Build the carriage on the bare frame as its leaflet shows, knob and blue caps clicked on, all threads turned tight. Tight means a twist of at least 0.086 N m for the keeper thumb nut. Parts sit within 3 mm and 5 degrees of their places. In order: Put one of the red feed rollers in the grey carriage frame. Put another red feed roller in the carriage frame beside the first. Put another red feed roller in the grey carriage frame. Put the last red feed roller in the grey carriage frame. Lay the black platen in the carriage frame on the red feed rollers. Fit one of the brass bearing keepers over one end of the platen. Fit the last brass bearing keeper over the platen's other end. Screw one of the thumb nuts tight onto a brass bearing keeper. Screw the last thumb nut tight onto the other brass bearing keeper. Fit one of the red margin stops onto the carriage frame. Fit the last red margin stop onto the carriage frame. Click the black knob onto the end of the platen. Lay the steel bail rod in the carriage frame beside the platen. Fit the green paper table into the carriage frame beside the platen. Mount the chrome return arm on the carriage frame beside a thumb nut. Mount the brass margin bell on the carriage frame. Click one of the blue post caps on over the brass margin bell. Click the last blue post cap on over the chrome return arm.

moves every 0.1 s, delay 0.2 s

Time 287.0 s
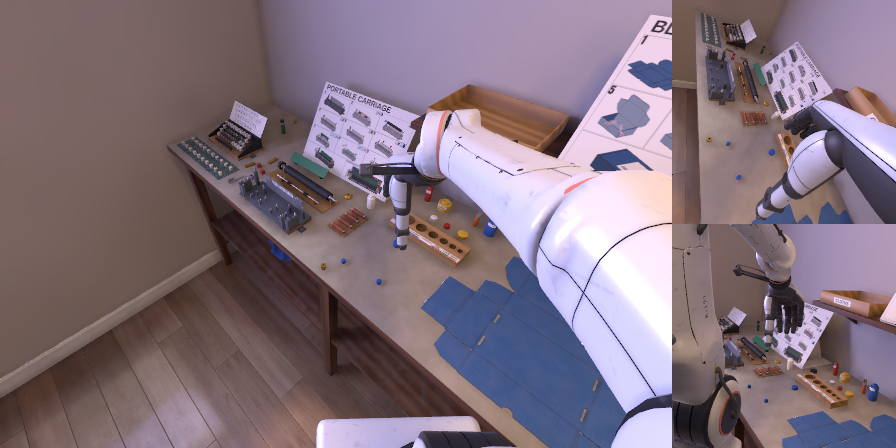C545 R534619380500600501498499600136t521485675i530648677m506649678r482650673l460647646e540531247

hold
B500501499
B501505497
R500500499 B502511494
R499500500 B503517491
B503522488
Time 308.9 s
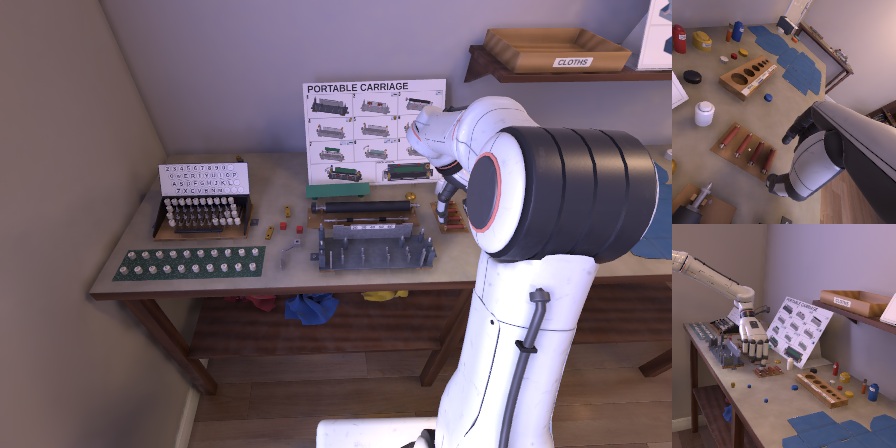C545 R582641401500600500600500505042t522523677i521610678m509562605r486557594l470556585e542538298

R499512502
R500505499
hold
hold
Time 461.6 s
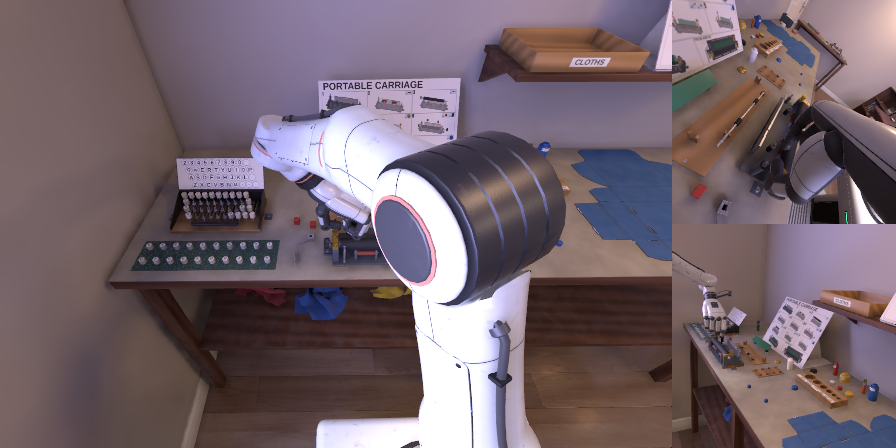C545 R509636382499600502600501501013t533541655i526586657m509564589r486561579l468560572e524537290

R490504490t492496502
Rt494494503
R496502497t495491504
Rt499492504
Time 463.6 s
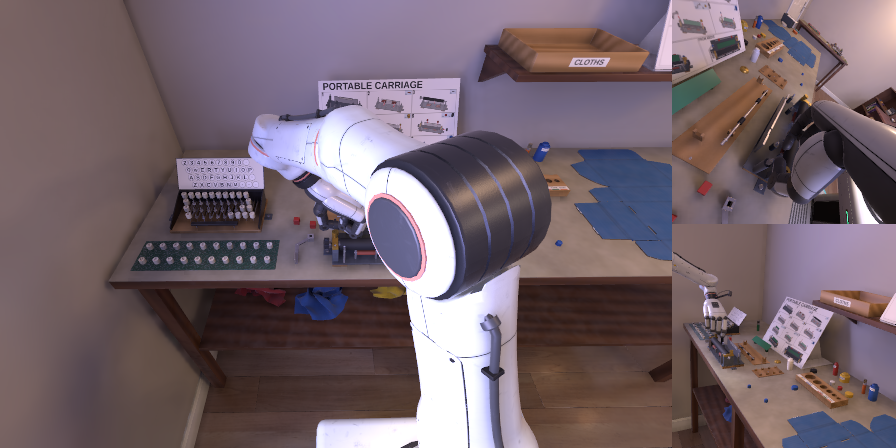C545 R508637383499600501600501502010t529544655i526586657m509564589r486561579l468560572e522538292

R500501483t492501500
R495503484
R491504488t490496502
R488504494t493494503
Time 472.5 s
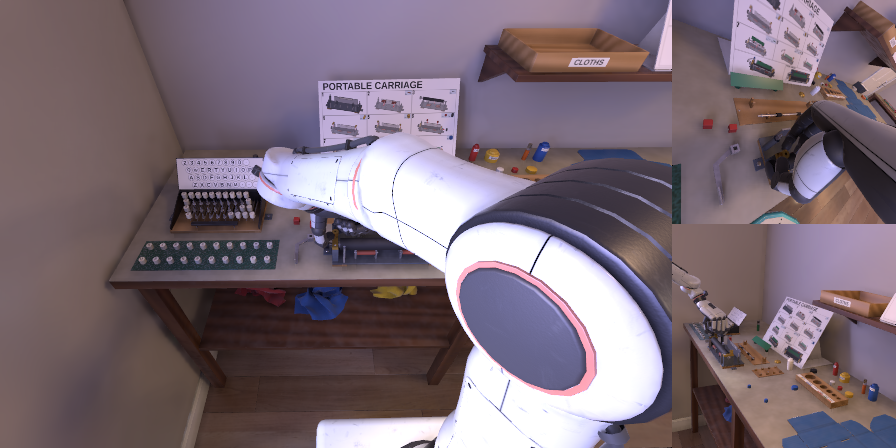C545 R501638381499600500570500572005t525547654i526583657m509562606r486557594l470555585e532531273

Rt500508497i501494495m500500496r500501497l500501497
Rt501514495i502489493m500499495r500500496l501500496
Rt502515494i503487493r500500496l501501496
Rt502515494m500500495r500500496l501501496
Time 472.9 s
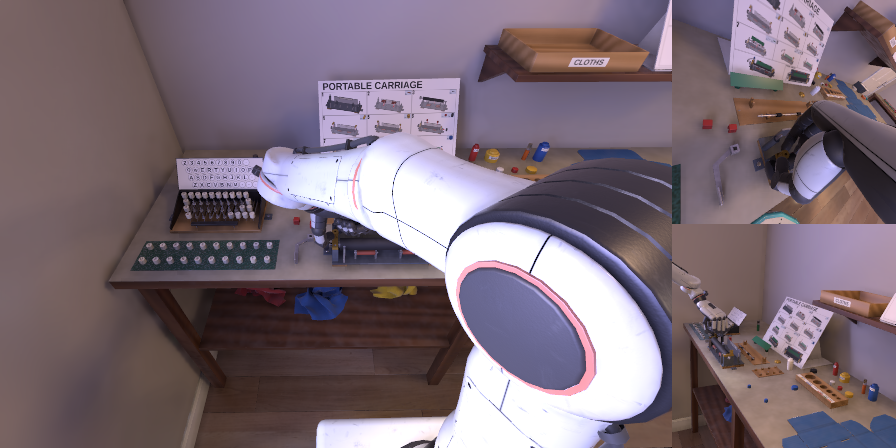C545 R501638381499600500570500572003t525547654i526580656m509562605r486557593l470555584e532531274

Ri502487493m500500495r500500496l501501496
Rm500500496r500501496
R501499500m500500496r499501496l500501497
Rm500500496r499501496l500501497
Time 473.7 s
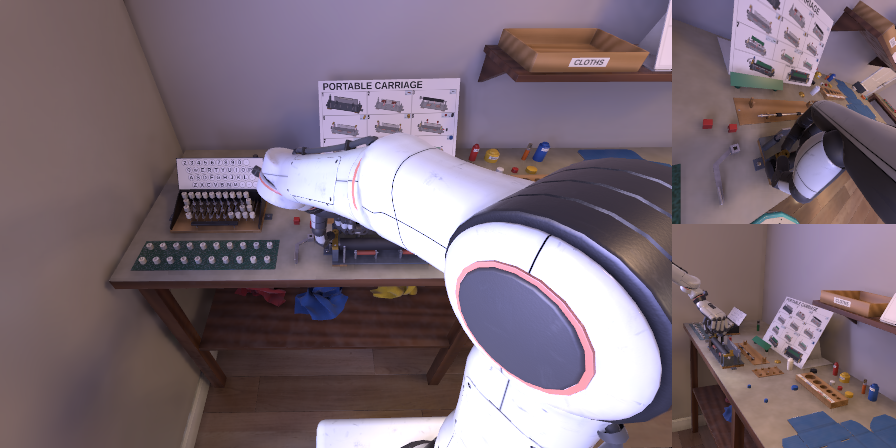C545 R501639381500600501570500571000t524549654i526579656m510561593r486558583l470558575e532531274

R501499499500518501500i503487494m500502498r499502499l500501499
R501500499500518500500
R501500498500519500500
R501499499499519500500
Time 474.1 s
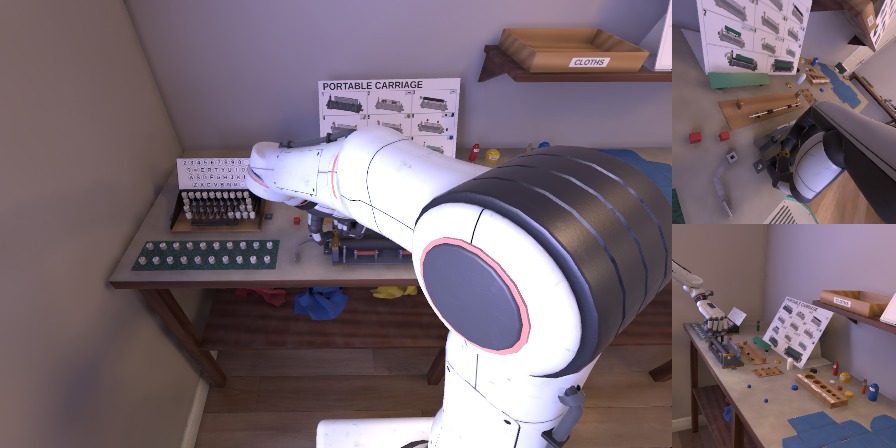C545 R501638381499600501585500552001t523549654i526579656m509563590r486559580l469559573e528533279

R501499498499518500500
R501500498500518500500
R501500498500518501500
R501500498500518501500t505513494i500489494r500501499
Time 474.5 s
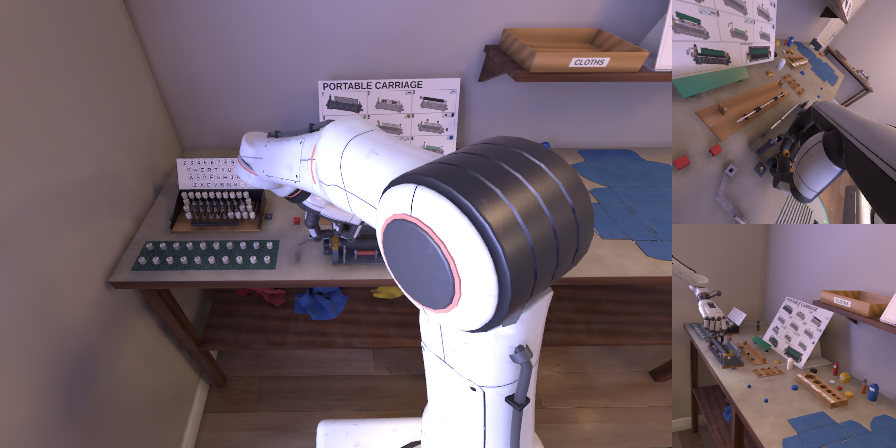C545 R501638380500600501596500526001t522549654i528579656m509564589r485560580l469560572e523536286

R501499498500518500500t506513494
R500500498499518500500
R500500499499518500500t507515494i502488494
R500499499500518501500t507515493
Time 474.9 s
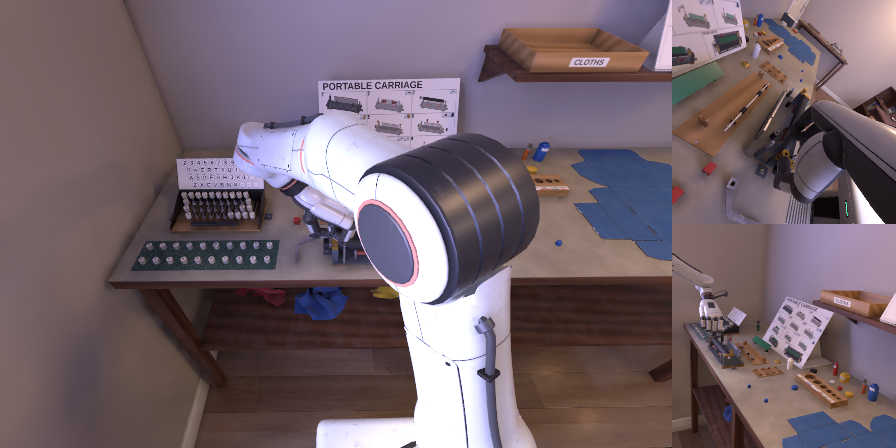C545 R501639380500600502600500499002t521549654i527579656m509564589r486561580l469560572e520539292

R500500498500518501500
R500500497500511500500
hold
hold
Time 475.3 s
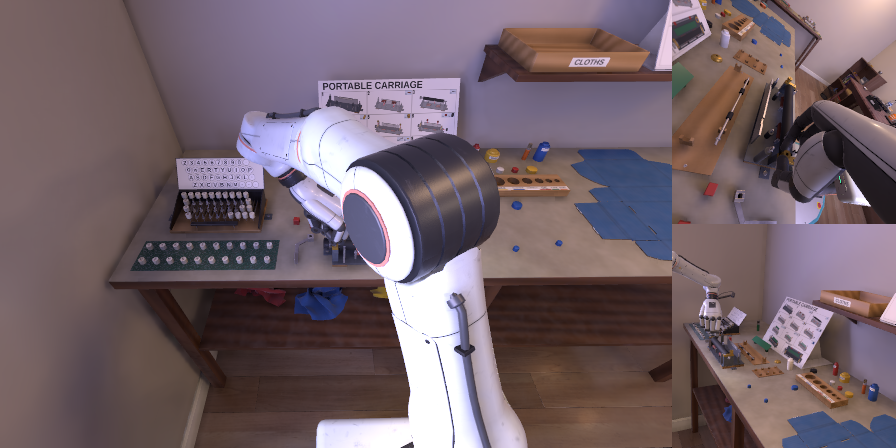C545 R501639380499600502596501472001t525550654i527579656m509564589r486561579l469560572e517542299

R500499496500498501500t500509496i501491495
R500499496500497501500t499503499i500497499
R500499496500497500500t500499500i500501500
R500499496500494500500t500499500
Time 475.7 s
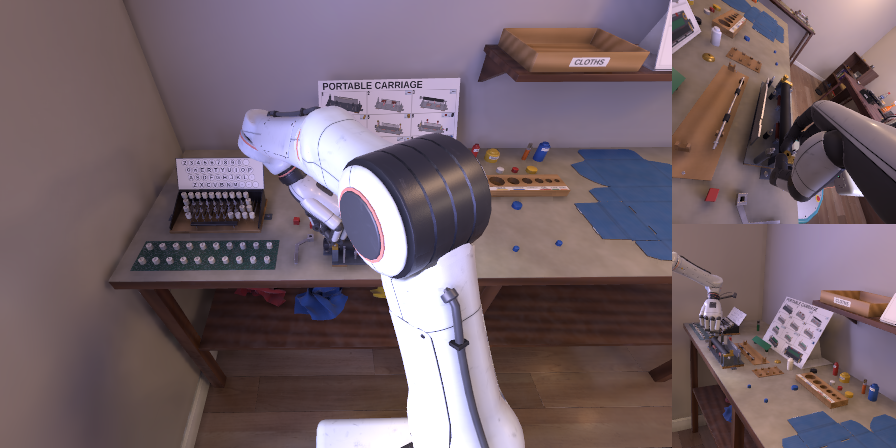C545 R501639380500600501595501469000t528551653i527578656m509564589r486561579l469560572e517543300

R500500497500484500500t500499500i500502500
R501500498501475500500t499498499i500502499
R501499498501468500500t499496500i500504500
R502498499500464500500
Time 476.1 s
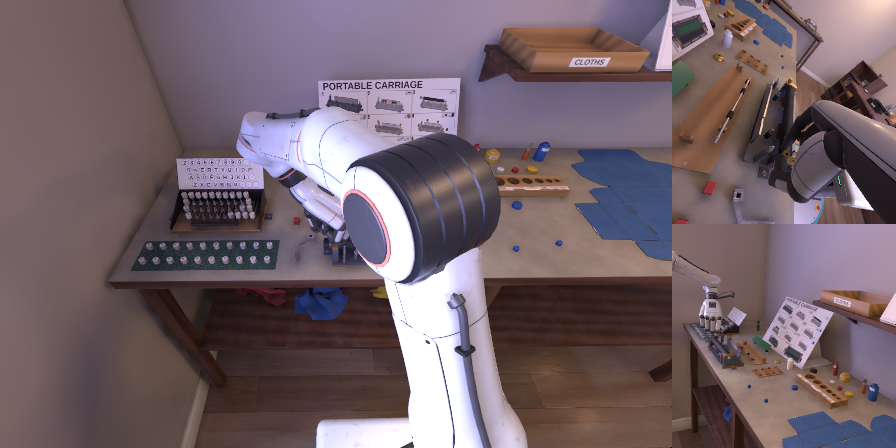C545 R501639380500600500598500481003t529548654i527581656m509564589r486561579l469560572e518541297

R502498500500462500500t499498500m500500501r500500501l500500501
R502498501501462500500t498501500i499503500m500499507r500499502l500499502
R502498500501462501500t497502501i499502500m500499508r501495505l502496504
R501499500501466501500m500499507r500496505l502496504
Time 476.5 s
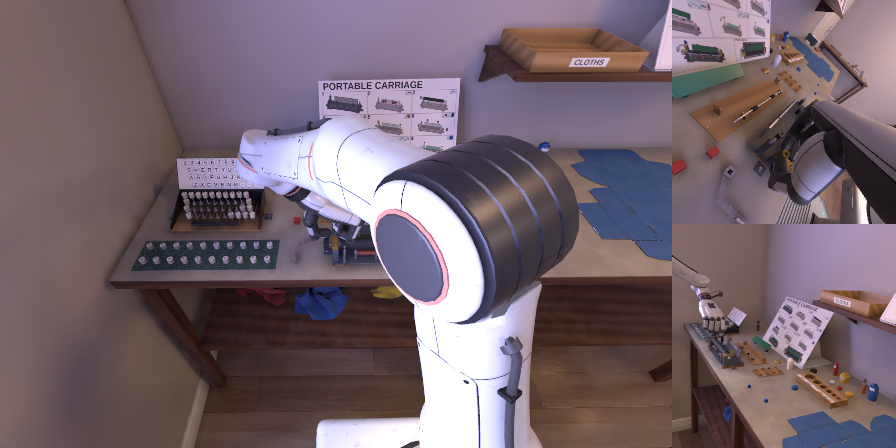C545 R501639380500600500592500538009t528545653i527585656m509564589r486561580l468560573e526534282

R501499499501478500500t498502501m500499504l501498503
Rr500501502l500500502
R501500499501498500500
R501500500r500501502l500501502
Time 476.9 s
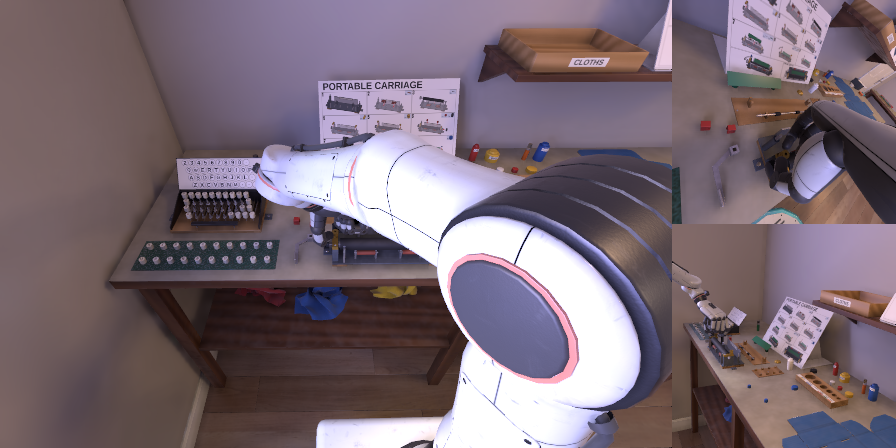C545 R501638381500600500570500571007t526547655i526586656m509562598r486556585l469556577e532531274

hold
Rt498500500i500498500m499500507r500500507l501499506
Ri500495500
Rt499500500
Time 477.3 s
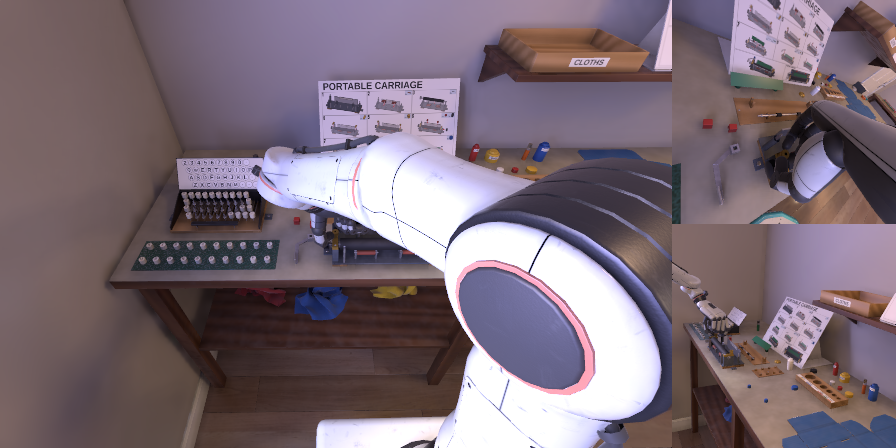C545 R501638381500600500570500572006t526547655i526586656m509562599r486558588l469556579e532531274

Ri500495500
Rt499500500i500495500
Ri500495500
Rt499503499i500498498
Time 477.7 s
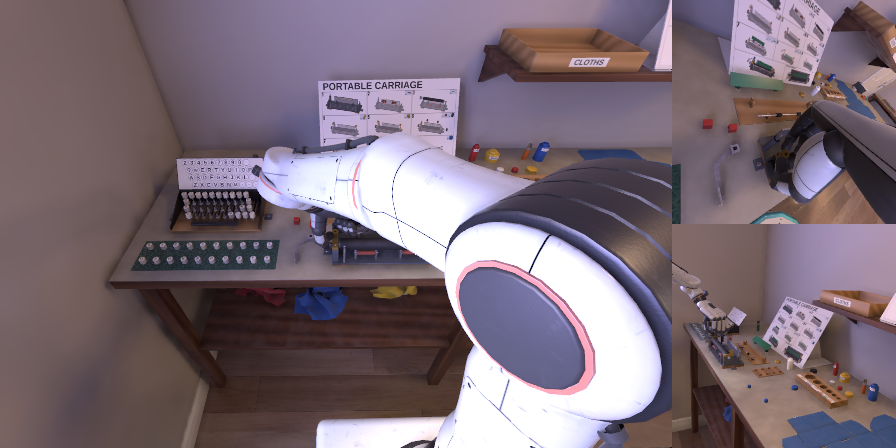C545 R501638381500600500570500572004t525547654i526581657m509562605r486557593l470555584e532531274

Rt500509497i501493496m500500497r499500497l500501497
Rt501514494i502488493m500500495r500500496l501501496
Rt501515494i502487493r500500496
Rt501515494i503487493m500500495r500500496l501501496
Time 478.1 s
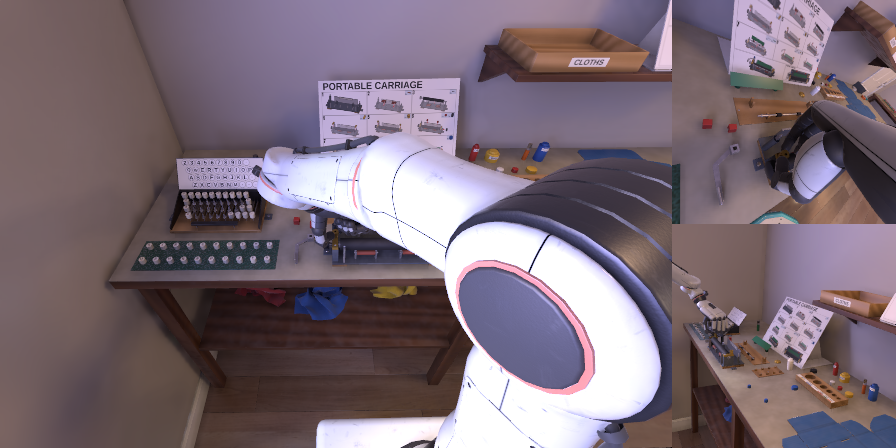C545 R501639381500600500570500572002t525548654i526580656m509562603r486557592l470556583e532531274

Rm500500496r500500496
Rm500500496r500501496l501501497
Rm500500496r500501496l500501497
Rm500500496r499501496l500501497
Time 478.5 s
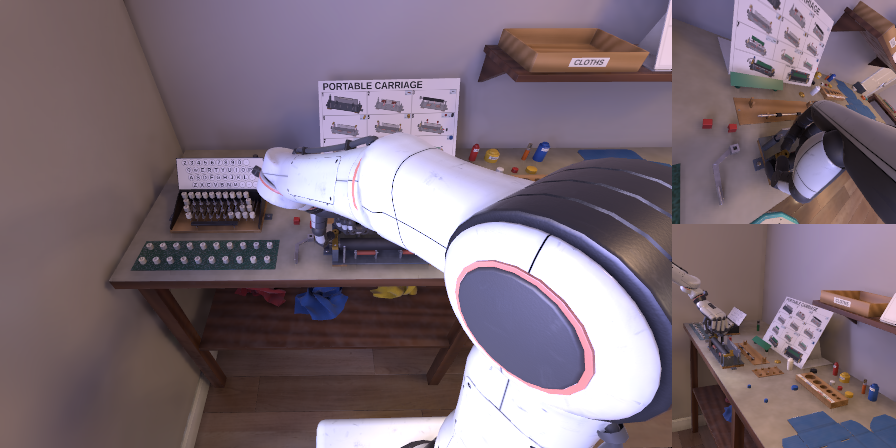C545 R501639381500600500570500572001t525549654i527579656m509562597r486557586l470557578e532531274

R501499499500501501500t501513495i501488494m500500496r499501496l500501497
R501499499500508501500t501511495i500490495m500500496r499501497l500501497
R501499499500515500500t501509496i500491496m500501497r500501497
R501500499500517500500t501511495i501490495m500502498r500502498l500501499
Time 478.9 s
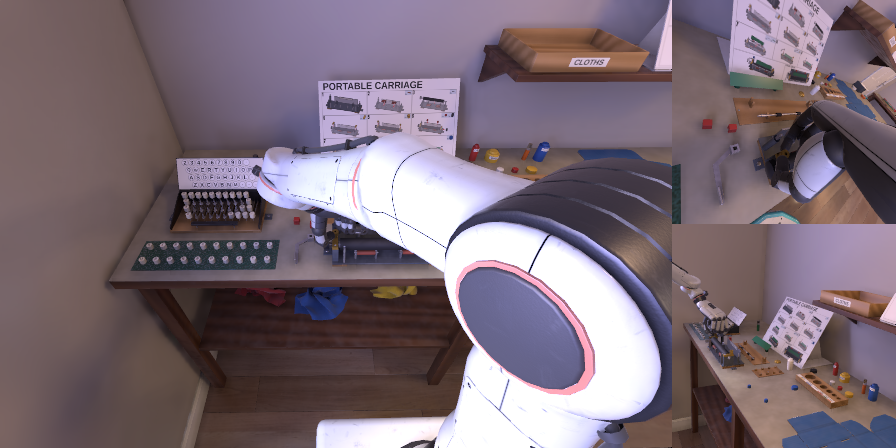C545 R501638381499600500572500570001t525549654i527579656m509562592r486559582l469558574e532531274

R501500499500518500500t502513494i502489494
R501500499500519500500t503514494i503488494m500501499
R501500499500518500500t504515493i503487493
R501500498500518500500
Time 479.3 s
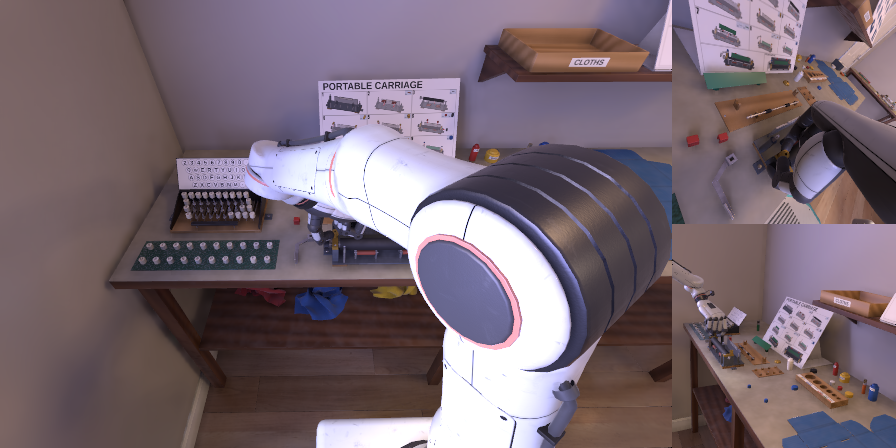C545 R501639380499600501587500548002t523549654i526579656m509564589r486560580l469559572e528533279

R501500498499518500500
R501500498499518500500
R501500498500518500500
R501499498500518501500
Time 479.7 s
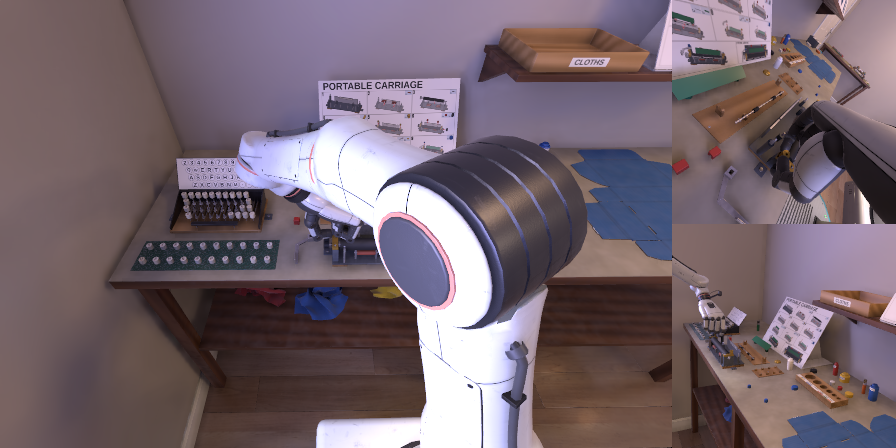C545 R501639380500600501598500519001t523549654i528579656m509564589r486560580l469559572e522536288

R501499498499519501500
R501500498499518500500
R500500498500518500500
R500499498500518501500
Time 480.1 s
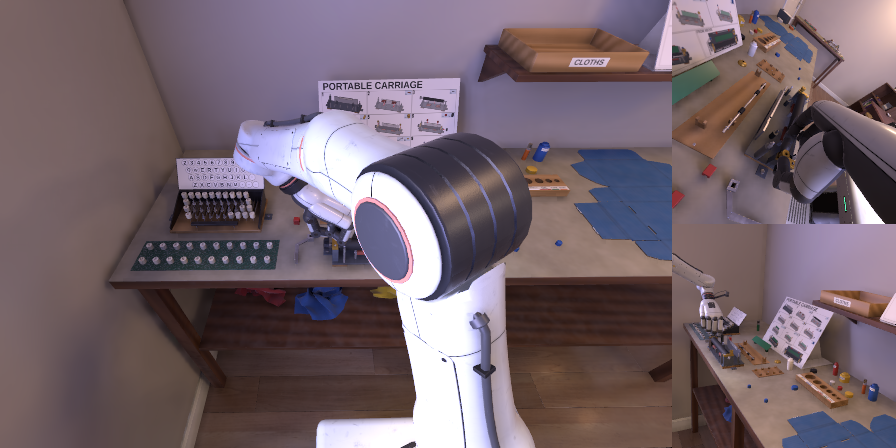C545 R501639380500600501600501495001t523549654i528579656m509564589r486560580l469559572e520539293

R500500497500517501500
R500500497500511500500
hold
Rt505515494
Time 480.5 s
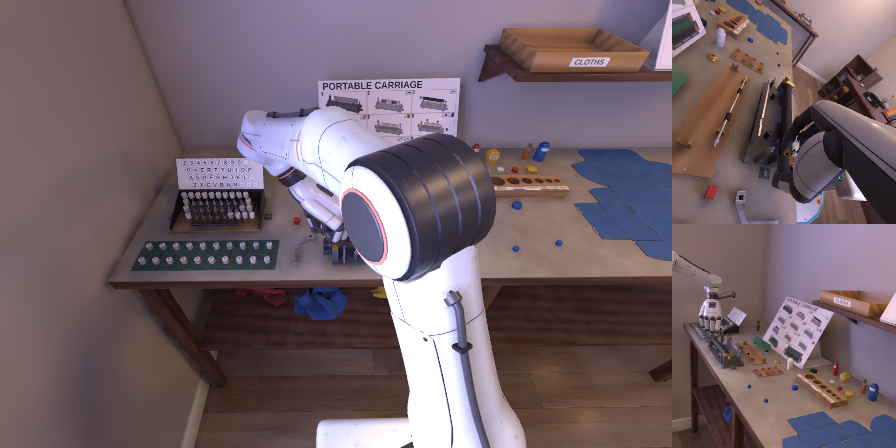C545 R501639380500600502595501470001t524549654i528578656m509564589r486560580l469559572e517542299

R500500497500500501500
Rt504511495i501491495
R500499497t501504499i500497499
Rt498499500i500501500
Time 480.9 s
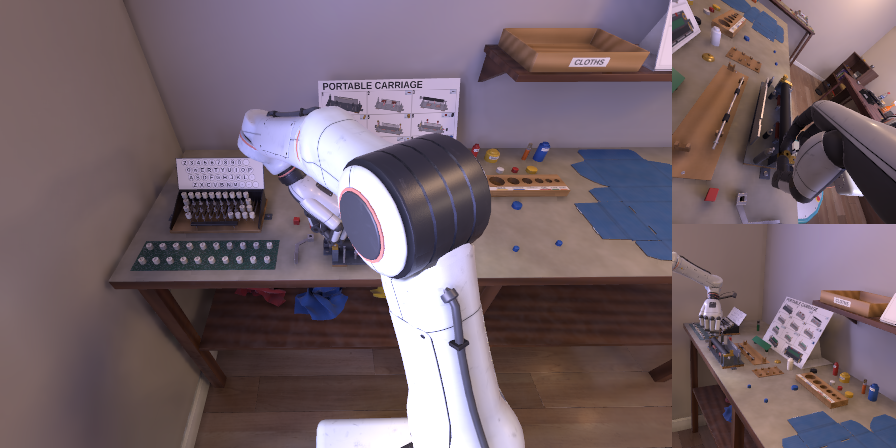C545 R501639380500600501595501469001t526549654i528579656m509564589r486560580l469559572e517543300

Rt498498500
Rt499498499i500502499
Rt500498499
Rt500497500i500503500
R501499499
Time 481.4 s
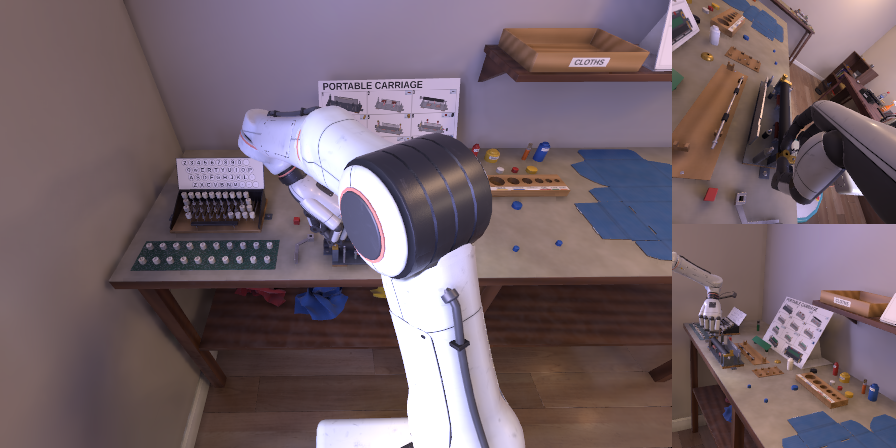C545 R501639380500600501595501468005t524547654i528581656m509564589r486560580l469559572e517543300

Rt499500500i500502500
Rt500502500i499503500m500499505r500499502l501498503
Ri498503500m500498510r500499505l501497504
Rm500497511r500496507l501497508
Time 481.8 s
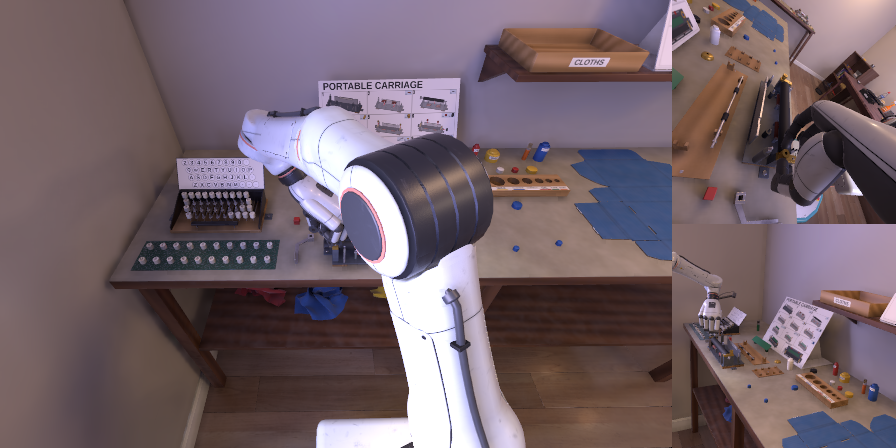C545 R501639380499600501595501469008t523545654i528585656m509564590r486560580l469559573e517543300

R501498499m500499510r500498509l500499505
R501493499i499500500m500500506l500499503
R501487499m500501504r500501505l501500502
R501485499r500500503l501500502
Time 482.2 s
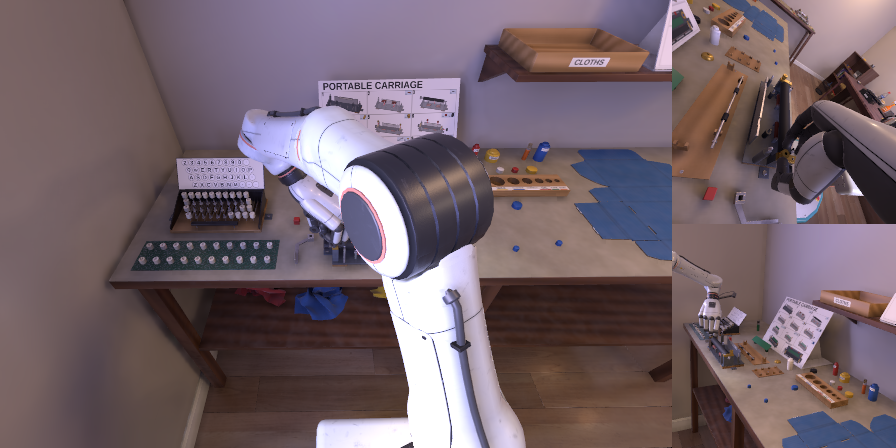C545 R501638380500600501595501469007t524546654i526587656m509561602r486557589l469556580e517543300

R501486499t501500501l501500502
R501491499l500500503
Rm500500501r500500501
hold
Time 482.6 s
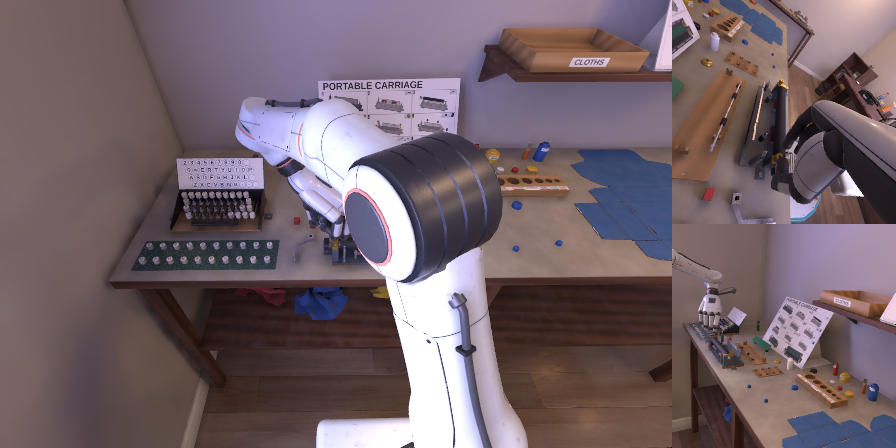C545 R501632380499600501595501469007t524546655i525587656m509562605r486557593l470556583e518542298

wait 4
R502499498
hold
R501499499
hold
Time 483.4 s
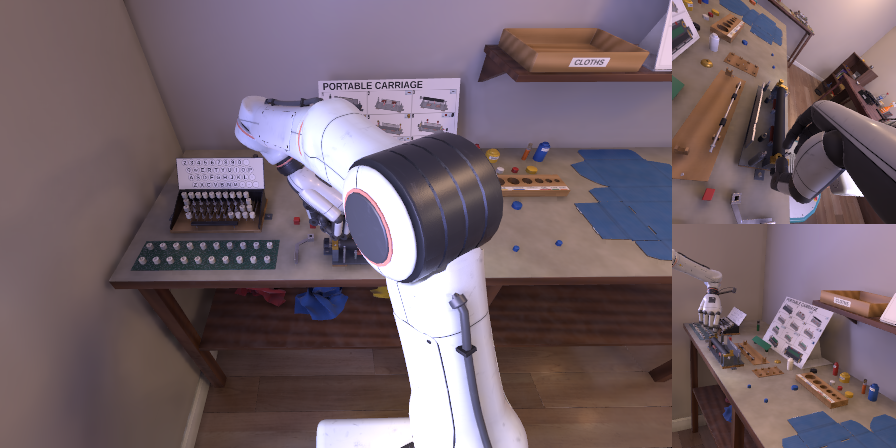C545 R501632380499600501595501469007t525546655i525587656m509562605r486557594l469556584e518541298

R501499499500498500500
R501501499500484500500
R502502498500470500500
R502503498500465500500
R502504499500463500500
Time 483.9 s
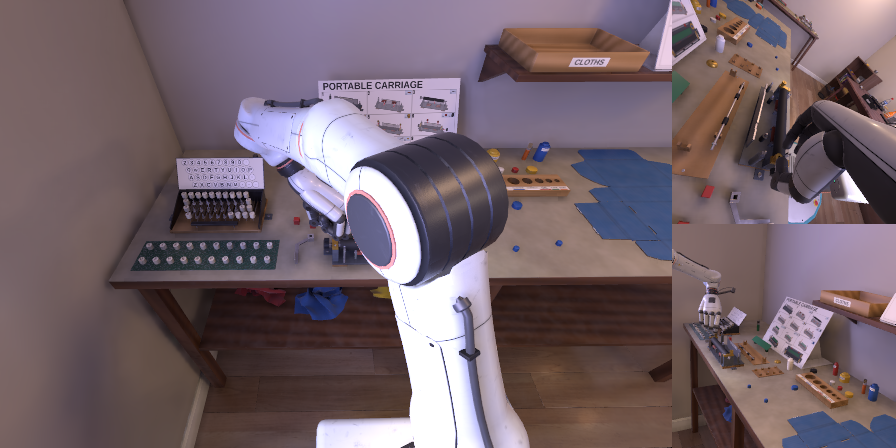C545 R501633380499600501598501479007t525546655i525587656m509562605r486557594l469556584e519540296

R502506500500463500500
R503507500501463500500
R502506500501466501500
R502505500501471501500
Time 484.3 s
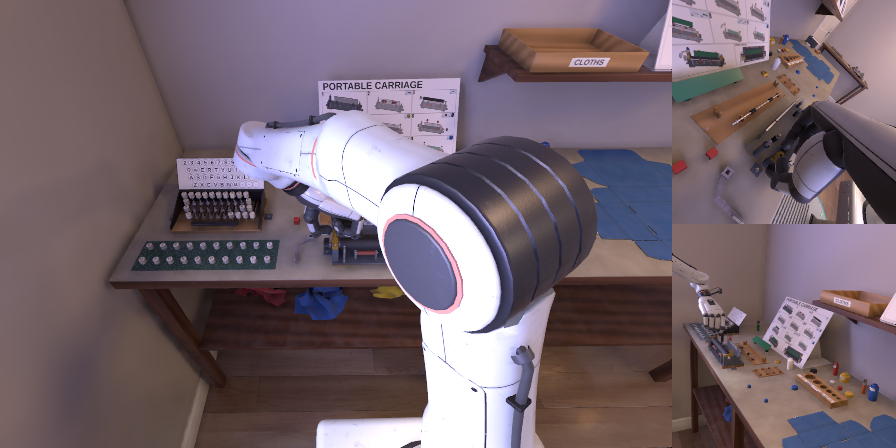C545 R501635380500600500595501533007t525546655i525587656m509562605r486557594l469556584e525534284

R502504500501480500500
R501503499501489500500
R501501499
hold
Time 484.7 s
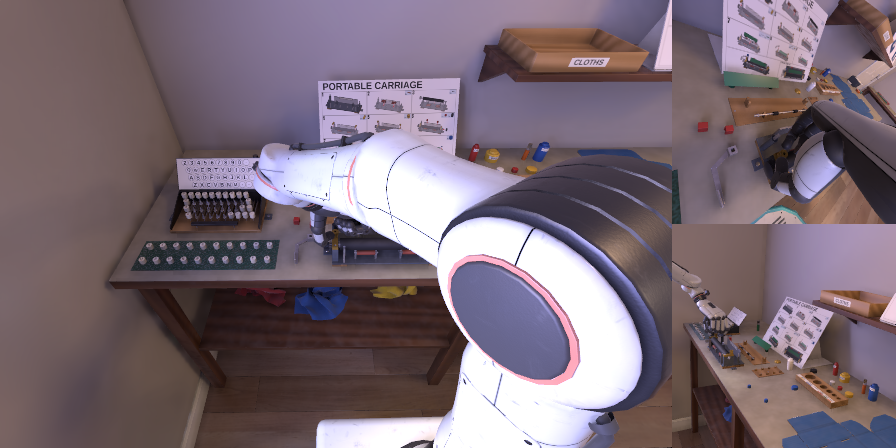C545 R502638380500600500573500569007t525546655i525587656m509562605r486557594l469556584e531532274

Rt499499500
hold
Rt499502500i500498500
Rt500505500i500496500
Ri500495500
Rt500499500i500495500
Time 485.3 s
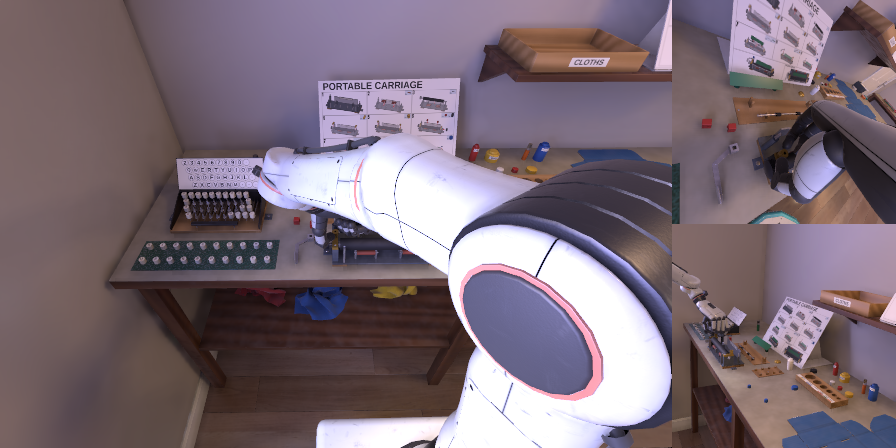C545 R502638380499600500570500571007t524546655i525587656m509562605r486557594l469556584e532531273

Ri500495500
Rt500502499i500498499
Rt501509496i501494496m500500497r500500497l501500498
Rt502515493i502489493m500499495r500500496l501501496
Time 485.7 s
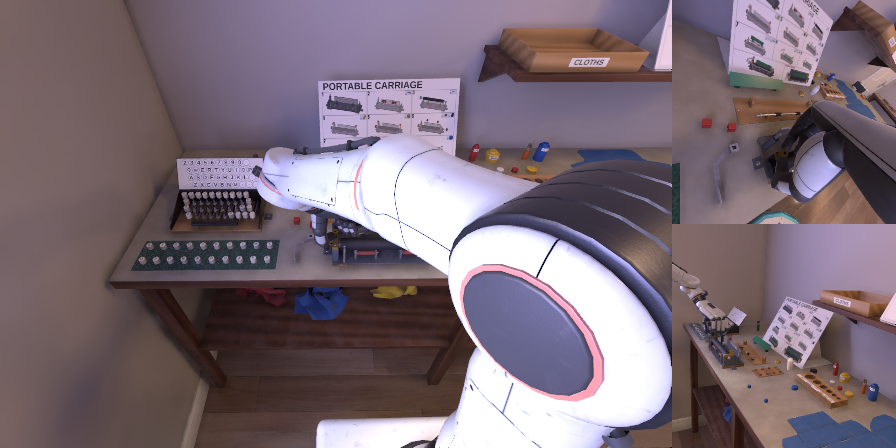C545 R502638380500600500570500571003t524547655i526582657m509562605r486557594l469556584e532531273

Rt502516493i502487493r500500496
Rm500500495r500500496l501501496
Rt502515494m500500495r500500496l501501497
Rr500500496l501501497
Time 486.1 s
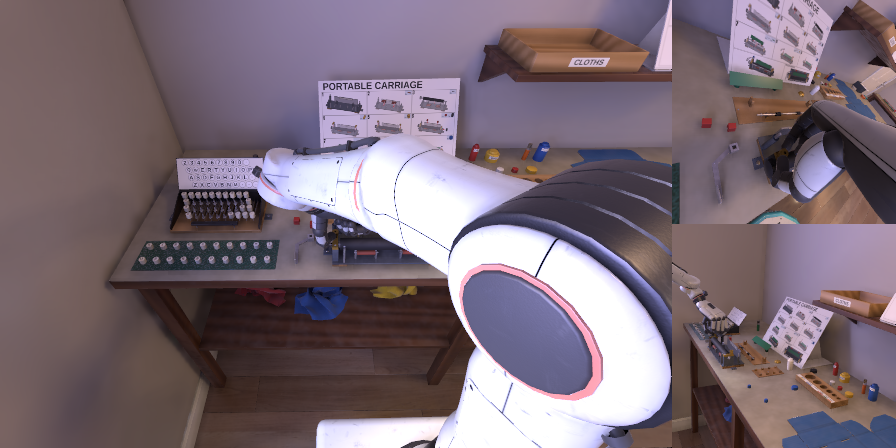C545 R502638380500600500570500571000t524550654i526580655m509561601r486557590l470557581e532531273

Rm500500496r500501496l500501497
R501499500500501500500m500500496r500501496l500500497
R501499500500507500500m500500496r499501496l500501497
R500499500500514500500m500501496r499501497l500501497
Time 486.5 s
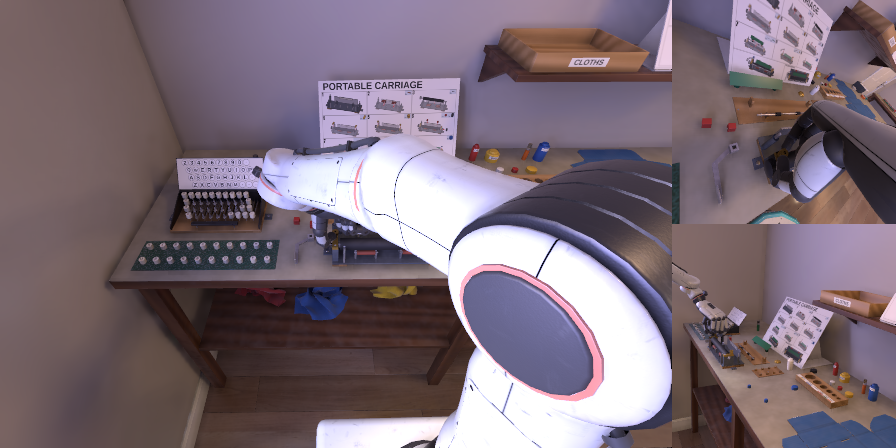C545 R502638380500600501570500571000t524550654i526580655m509561596r486557585l470558577e532531273

R500499499500518500500
R501499499500519501500t503515493m500502498r500502498l500501498
R501499499500519501500
R500499499499518500500
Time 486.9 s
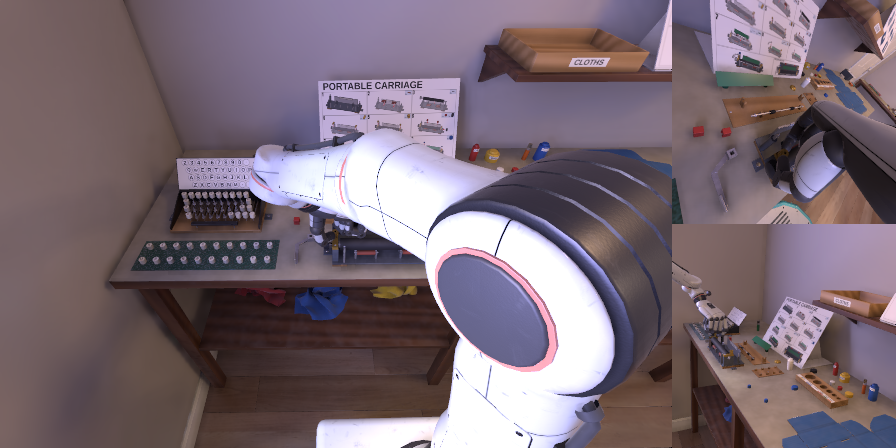C545 R502638380500600501583500555000t523550654i526580655m509562590r486558581l469559573e528533278

R500499500499518500500i502488494m500501499r499502499
R500499500500519500500
R500499500500518500500
R500499500499518500500
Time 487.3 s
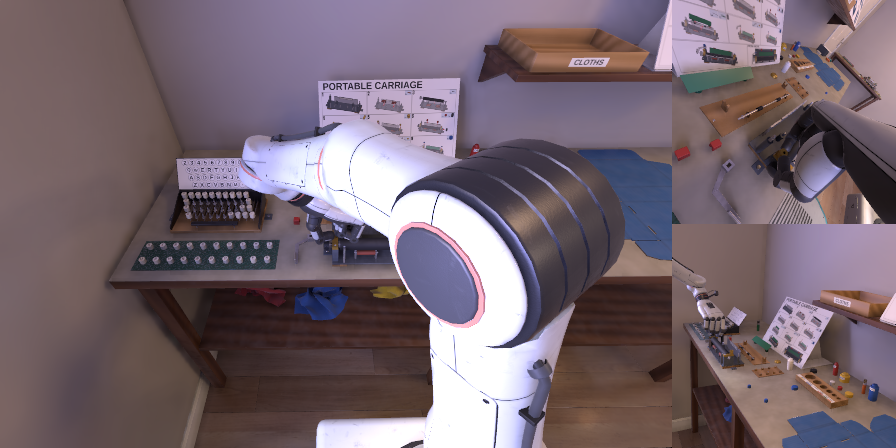C545 R501638379499600501596501529000t522550654i526580655m509564589r486561579l469560572e524535285

R500499500499518500500
R500499501500518500500
R500499502500519500500t507514494
R500499503499517501500
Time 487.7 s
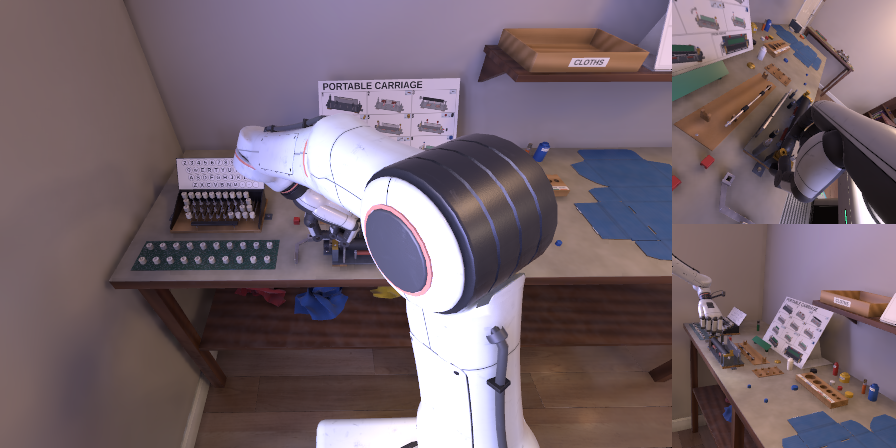C545 R501639379500600501600500502000t521552653i526579655m509564589r485561579l469560572e520538292

R500499503499511501500
hold
hold
Rt506510495i502492496
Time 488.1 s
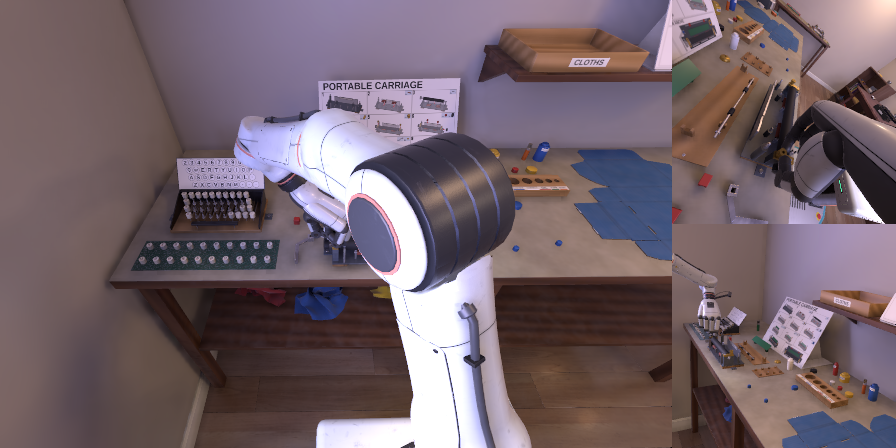C545 R501639379499600501598501483000t521552654i526579655m509564589r485561579l469560572e519540296

Rt502504499i501497499
Rt500499500i500501500
R502499502t500499500
Rt501498499i499501499
Rt501498499i499502499
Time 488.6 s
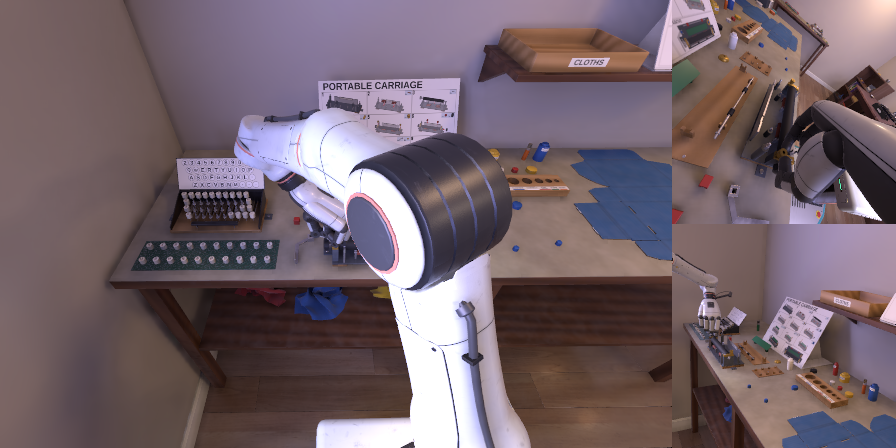C545 R501638379499600501598501482001t520550654i526581656m509564589r485561579l469560572e518540296

R501499500t502497500i500503500
Rt501497500
hold
Rt501500500i500502500m500499504r501499502l500499502
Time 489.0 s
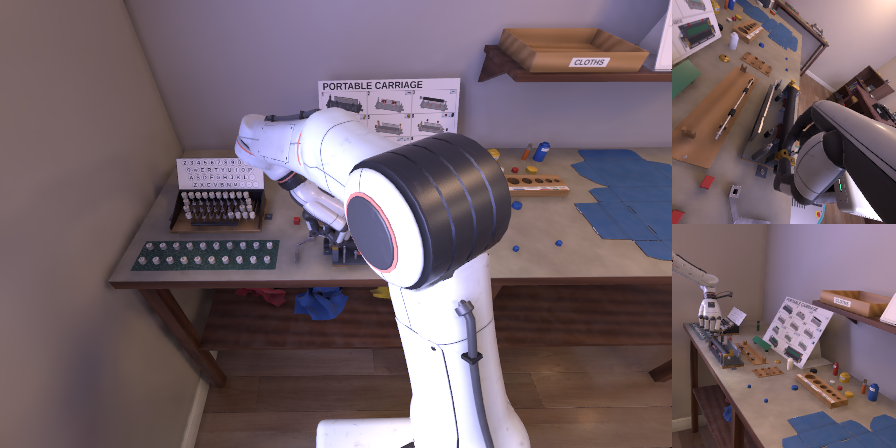C545 R501638379499600501598501482006t521547654i526584655m509564589r485561579l469560572e518540296

Rt502501501i499502501m500499508r501495505l501496504
Rt502501501i499502501m500499508r501499507l500498505
R501498499t502500501m499500509r500499505l500498508
R501493499m500500504r500499503l500499506
R501488499t501500500m500500503r499499503l501499505
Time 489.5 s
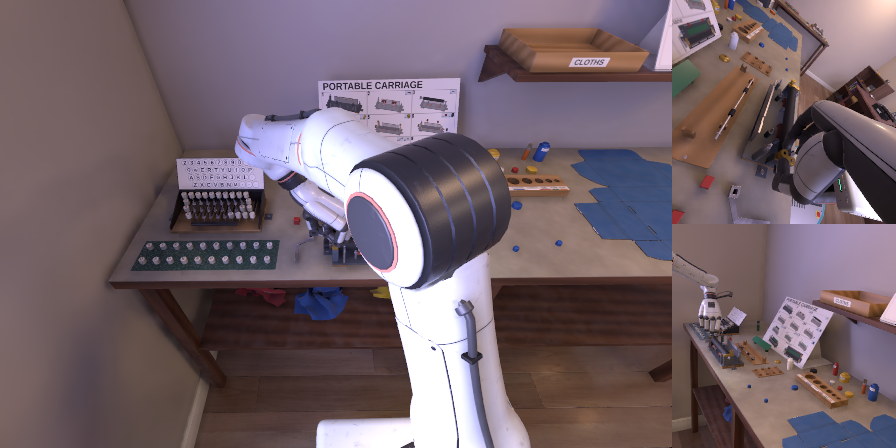C545 R501638379499600501598501482007t523546654i525586656m509563596r487558584l469557576e518541296

R501485499m500500503r499501504
R501486499r499501505l501500502
R501491499m500500503r500500503
R501497499m500500502r500499502l501500501
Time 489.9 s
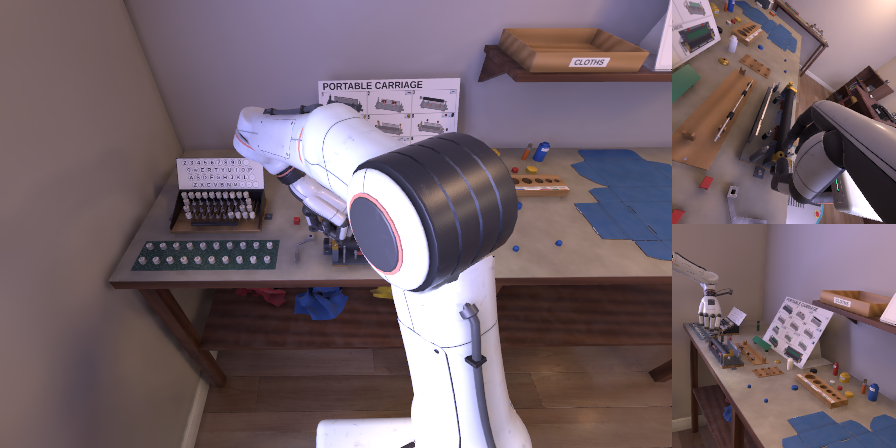C545 R501634379499600501598501482008t524546655i525587657m509563601r486558589l469556583e519540295

Rm500500502r500499502
Rm500500502
R500498501500498500500t501497500i500503500
R494494508500486500500t500496500i499504500
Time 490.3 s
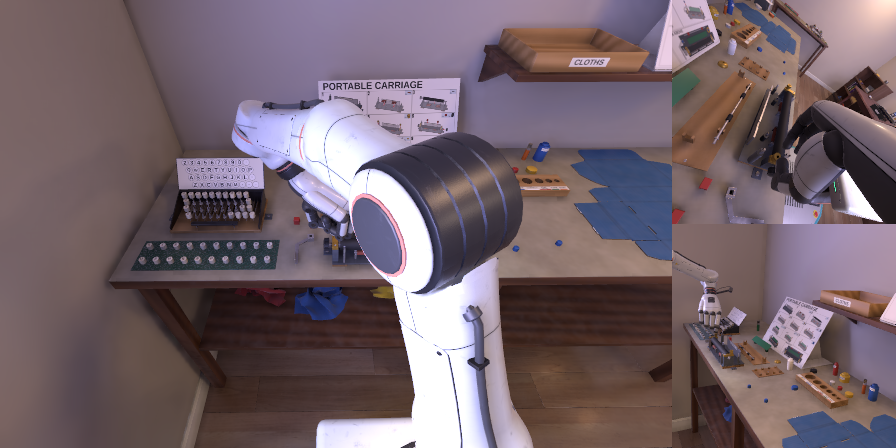C545 R501632379499600501598501482007t524546655i525587657m509562604r486557593l470556584e519540295

R488491515500473500500
R485492519501467500500
R484495520501465500500
R483498520501464500500
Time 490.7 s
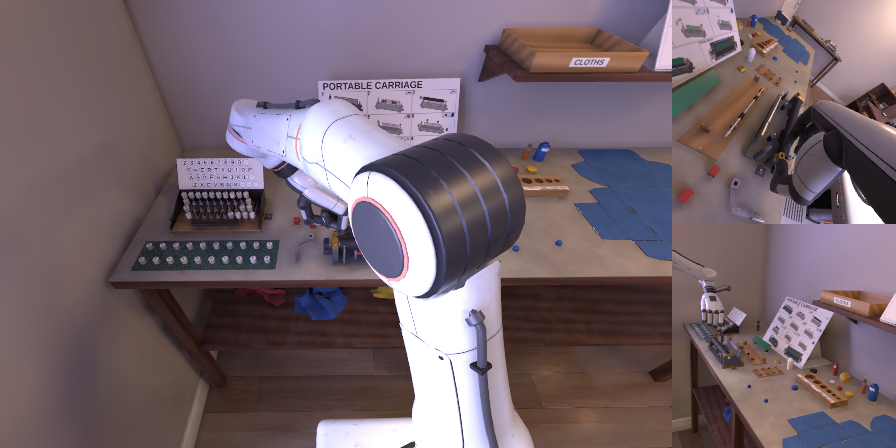C545 R498630383499600500600501503013t524543655i525591657m509562605r486557594l470556584e519539293

R483498520501464501500
R484498520501464501500
R484498521502464501500
R484499521502464501500
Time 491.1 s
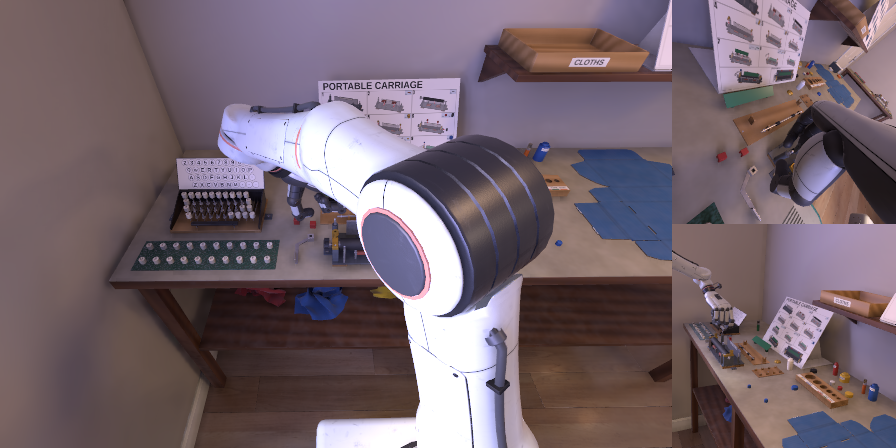C545 R490629392500600499584500554013t524542655i524591657m509562605r486557594l470556584e521537288

R484500520501464502500
R484505520501464502500
R485512519502466502500
R489521514502476502500
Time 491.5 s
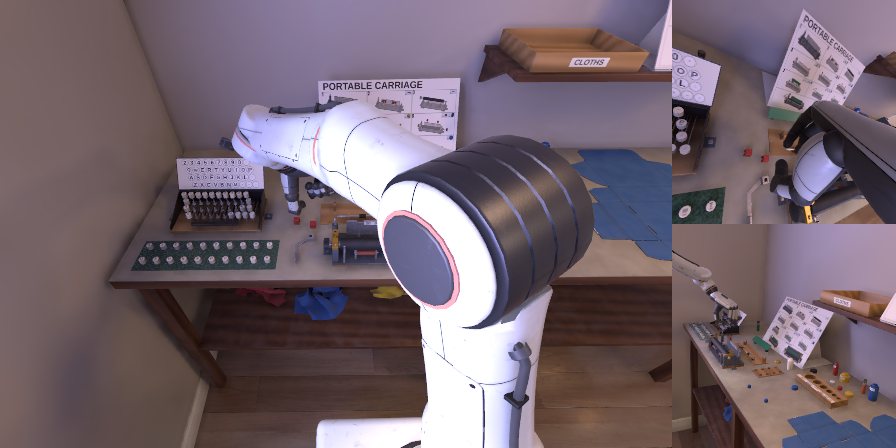C545 R482630403501600499537501593013t524542655i524591657m509562605r486557594l470556584e525535286

R494527508502486502500
R498530503
R501529500501498501500
R502517499
